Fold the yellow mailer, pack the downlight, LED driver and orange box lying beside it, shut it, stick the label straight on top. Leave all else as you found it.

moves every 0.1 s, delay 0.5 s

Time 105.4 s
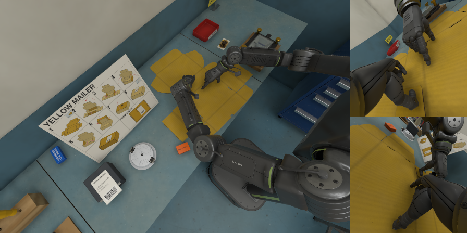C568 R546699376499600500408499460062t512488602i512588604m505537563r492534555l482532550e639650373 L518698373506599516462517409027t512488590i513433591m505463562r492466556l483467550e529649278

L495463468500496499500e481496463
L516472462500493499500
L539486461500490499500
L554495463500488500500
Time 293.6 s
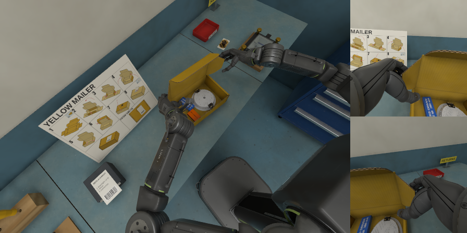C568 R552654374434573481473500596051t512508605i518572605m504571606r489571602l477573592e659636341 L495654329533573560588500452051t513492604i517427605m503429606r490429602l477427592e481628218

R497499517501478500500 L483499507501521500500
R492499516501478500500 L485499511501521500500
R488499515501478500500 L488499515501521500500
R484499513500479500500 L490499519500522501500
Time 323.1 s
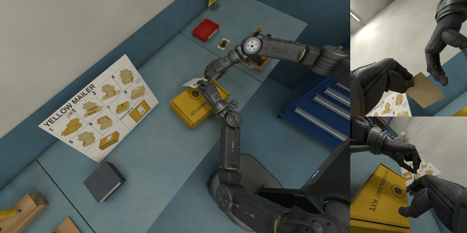C568 R542666362471595489412469465039t513513604i518565605m503566605r489566602l477568592e645630354 L526655349441537572524593471000t513463603i520458605m505456605r491464547l482465543e550669235

L509519490
L509519488
L510519486
L510519486500500499500
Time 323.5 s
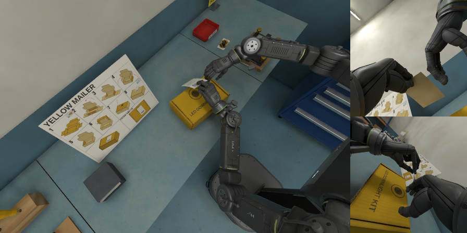C568 R542666362471595489412469465039t513513604i518565605m503566605r489566602l477568592e645629354 L525656349440537571526593473000t513463603i520458605m505456605r491464547l482465543e550669236

L510519486499500499500
L510517488497500498500
L509516488496500497500t508465475
L508514490494500495500
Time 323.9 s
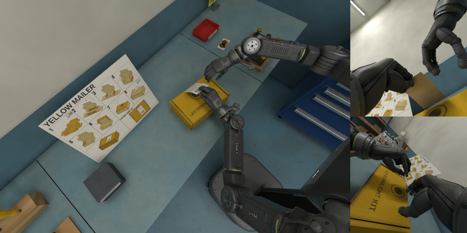C568 R543666362471595489412469465039t513513604i518565605m503566605r489566602l477568592e645629354 L529663346440538570531592477000t513463603i520458605m505456605r491464547l482465543e554671234

R498500497500500499500 L506512491492500494500
R485502491502500495500 L504509494491500493500e504502496
R469505483504500489500 L503508496491500493500e500500498
R457508477506500485500 L501505497494500495500
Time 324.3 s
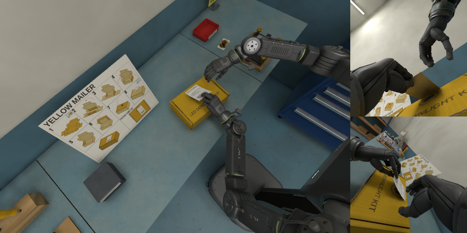C568 R542666362471595489412469465039t513513604i518565605m503566605r489566602l477568592e645630354 L532669341440540570533591476000t513463603i520458605m505456605r491464547l482465543e556672230

R454510475507501484500
R460516477507501484500
R470521482507501486500
R482523489505500490500
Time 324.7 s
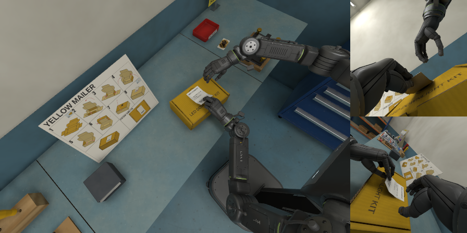C568 R540666361474596489411472465039t513513604i518565605m503566605r489566602l477568592e643629354 L534674339443550566539586468000t513463603i520458605m505456605r491464547l482465543e559673227

R492523494503500494500
R498519498
R500515499
R501510499
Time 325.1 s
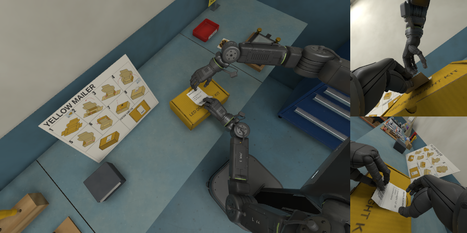C568 R526671354492600496407491464039t513513604i517565605m503566605r489566602l477568592e625625350 L534675339445554564542584464000t513463603i520458605m505456605r491464547l482465543e558673226

R501507499
hold
hold
hold
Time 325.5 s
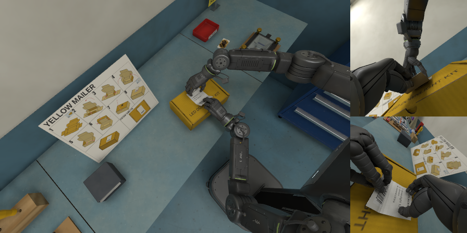C568 R523679352500600499407500464039t513513604i518565605m503566605r489566602l477568592e615625345 L534675338445554564542584464000t513463603i520458605m505456605r491464547l482465543e558673226

L500499500498500498500t504480490i495516492m499511493
Ri500501501 L500498501497500497500t500501500i500501500m500501500
Rt500501501m501501501 L499497501496500496500i500499500m500499500
Ri500502500 L498496502496500496500t500501500i500498500m501498500
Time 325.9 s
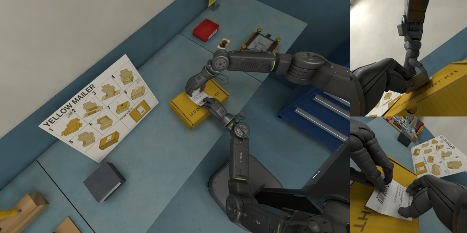C568 R523679352499600500407499464040t513512604i517565605m503565605r489566602l477568592e615625344 L534675338445554564542584465000t513463603i520458605m505456605r491464547l482465543e558673227

R502506499500500499500m501502501 L498495503495500496500t500501500i500498500m501498500e496499505
L498495503495500497500t500502500i500497500m500497500e493498506
L499496501496500497500t501509500i500490500m500492500r500500502l500500501e490497504
Ri500499500m500502501 L501498499497500498500t501517500i500484500m500487500r500501503l501502503e490497502
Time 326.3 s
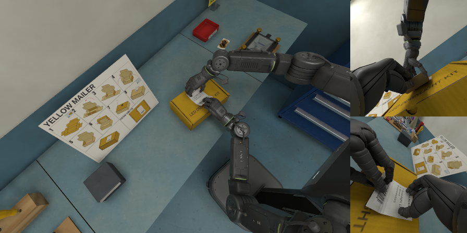C568 R523679352499600500407499464040t512512604i517565605m503565605r489566602l477568592e615625344 L534675339446557563543582463000t512465603i520458606m504456605r491464547l482465543e558673227

L503499496497500498500t501523500i500483500m500485500r500501506l501502504
L506500493498500498500t502521499r500501505l500501502
L509500489t502515499l500500501
Rt500502499 L512500485499500499500t501510499l500500501
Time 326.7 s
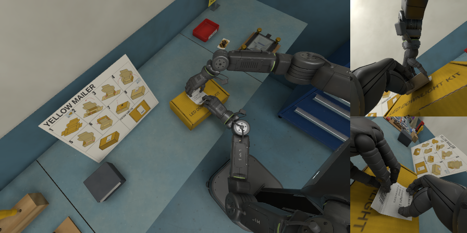C568 R523679352500600500407500464040t512513605i517567605m504565605r489566602l477568592e614625344 L533674339449562559547578459001t512468604i520455606m505453605r491464547l482465543e558673228

Rm499503502 L515498481498500499500r500500502
Rt498502499m499503502 L515498481498500499500t499495501l500500501
L516498480498500498500t499490501l500500501
L516497480498500498500t499490501l501500501
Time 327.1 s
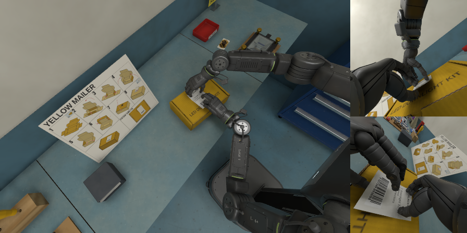C568 R523679352500600500407500464040t514512605i518565605m504565605r489566602l477568592e614625344 L534674338450565558549576457038t514488604i520437606m505437605r491466553l482467547e555672228

Rm499504502 L512497485l501500501
Rt498501500 Ll501500501
Ll500500501
Ll500500501
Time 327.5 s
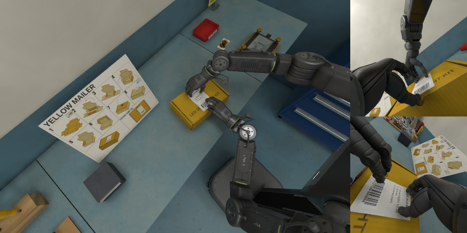C568 R523679352499600500407499464039t513513604i517565605m504565605r489566602l477568592e615626344 L539673332451567556550574455044t513493604i520437606m505437605r491466555l482467548e558673224

hold
Ri501501500m500505502
Ri501501501
hold
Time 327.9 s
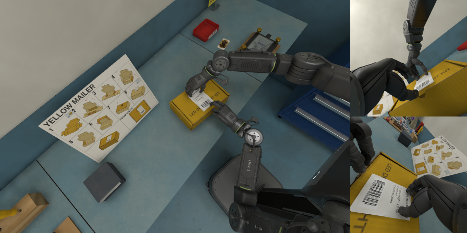C568 R523679352499600500407499464039t513513604i517565605m503565605r489566602l477568592e615626344 L543672328452568556551573454036t513486604i520437606m505437605r491466555l482467549e560674219

Rt498500501m499505503 L500500501
hold
Rt500499500
hold
Rm499506502
Rt501499500i500500499
hold
R502503500e500497501 L494499494499504500500e486497492
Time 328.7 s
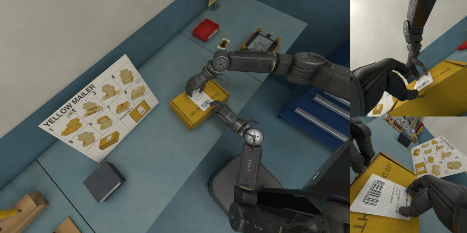C568 R523679352499600500407499464038t512514605i518566606m503565605r489566602l477568592e615626344 L543672328452568555551573454036t513485604i520437606m505437605r491466555l482467550e560674220

R503496498m499507502 L484495484497511501500e467492476
R505492493 L472491474495517502500e448483461
R509489487 L464487467495520502500e437472452
R513491482m500499499 L458485465496519502500e433461450
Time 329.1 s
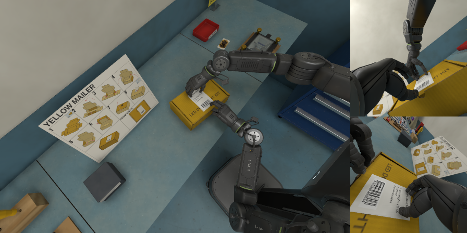C568 R523679352499600500407499464039t512513604i518566606m503565605r489566602l477568592e615626344 L543672328452568555551573454036t513485604i520437606m505437605r491466555l482467550e560674220

R516497481m501495498 L453484465497517501500
R514506484 L449485467497514500500
R509512490 L446485469497513499500
R504512495 L445486470497512499500
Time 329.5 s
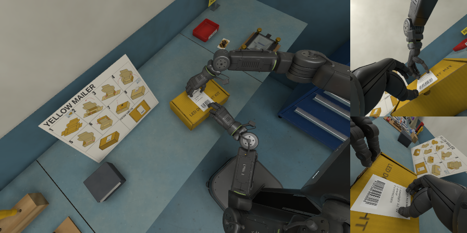C568 R524678351499600500407499464042t512513604i518566605m503570607r489566602l477568592e616625345 L539672324457570558545572447036t513485604i520437606m505437605r491466555l482467550e552672213

R502508499m500499500 L444486469498512499500
R502501499 L455488474498510499500
R503495499i499500500 L472492484
R506490496
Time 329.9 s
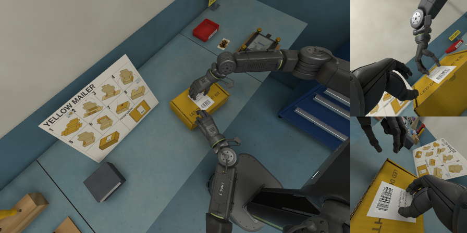C568 R528677346500600500407500464041t512513604i518566605m503567605r489566602l477568592e622625349 L524667313469572562532570436036t513485604i520437606m505437605r491466555l482467550e530658196

R510485491 L498498499
R514489485
R515497482
R513507485
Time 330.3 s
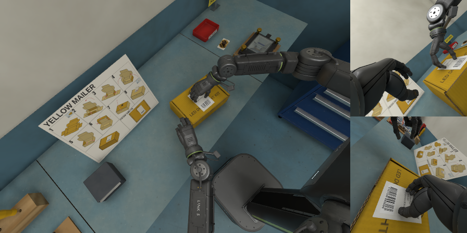C568 R528679344500600500407500464040t512513604i518566605m503566605r489566602l477568592e623626349 L506663303479574564524568430036t513485604i520437606m505437605r491466555l482467550e518638184

R508514491
R504515496
R502511499
R501500499e499496501
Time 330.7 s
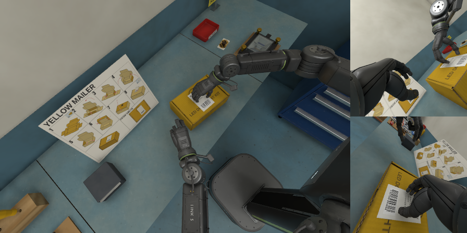C568 R531676342500600500407500464040t512513604i517566605m503566605r489566602l477568592e626625351 L503662301480574564522567429036t513485604i520437606m505437605r491466555l482467550e517635182

R502489500e499492503
R509482508499500501500e510491507
R522480520498500505500e527496511
R535483531497500508500e543500513
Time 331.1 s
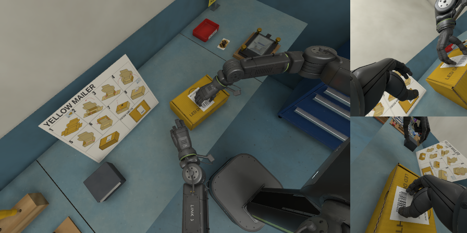C568 R534679338500600500407500464040t512513604i517566605m503566605r489566602l477568592e628627351 L503662301480574564522567429036t513485604i520437606m505437605r491466555l482467550e517635182

R543486537497500510500e552502512
R544487539496500510500e551501509
R544488539496500510500
R543488539496500510500
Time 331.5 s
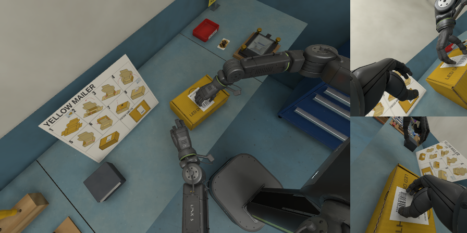C568 R534677339500600500407500464040t512513604i517566605m503566605r489566602l477568592e629625352 L503662301480574564522567429036t513485604i520437606m505437605r491466555l482467550e517635182

R544489538496500510500
R544489538496500510500
R544488539496500510500
R536490532497500508500
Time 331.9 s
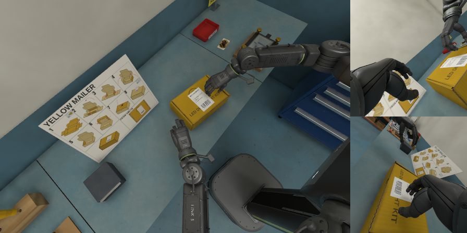C568 R546672350489599496407489464040t512513604i517566605m503566605r489566602l477568592e645625356 L503662301480574564522567429036t513485604i520437606m505437605r491466555l482467550e517635182

R523494520
hold
hold
R500499499
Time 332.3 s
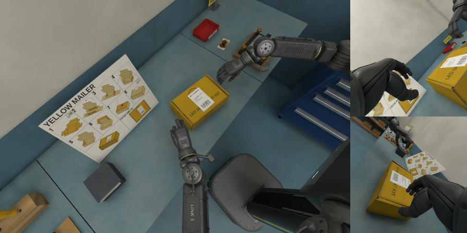C568 R560668363478597491409476465040t512513604i517566605m503566605r489566602l477568592e661626357 L503662301480574564522567429036t513485604i520437606m505437605r491466555l482467550e517635182

hold
hold
hold
hold
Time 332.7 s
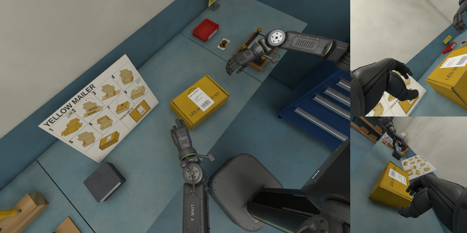C568 R569666372471595489411469466040t512513604i517566605m503566605r489566602l477568592e668627356 L503662301480574564522567429036t513485604i520437606m505437605r491466555l482467550e517635182

L501500498
hold
hold
L501499499
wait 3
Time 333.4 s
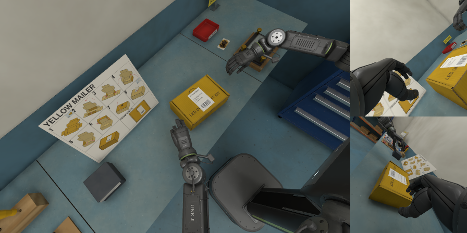C568 R569666372471595489411469466040t512513604i517566605m503566605r489566602l477568592e668627356 L503662301480574564522567429036t513485604i520437606m505437605r491466555l482467550e517635182

hold
hold
hold
hold
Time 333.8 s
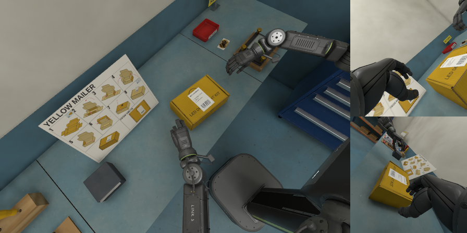C568 R569666372471595489411469466040t512513604i517566605m503566605r489566602l477568592e668627356 L503662301480574564522567429036t513485604i520437606m505437605r491466555l482467550e517635182

hold
hold
hold
hold
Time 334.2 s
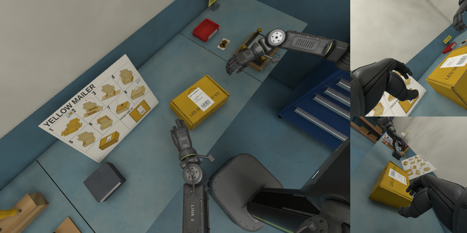C568 R569666372471595489411469466040t512513604i517566605m503566605r489566602l477568592e668627356 L503662301480574564522567429036t513485604i520437606m505437605r491466555l482467550e517635182

done
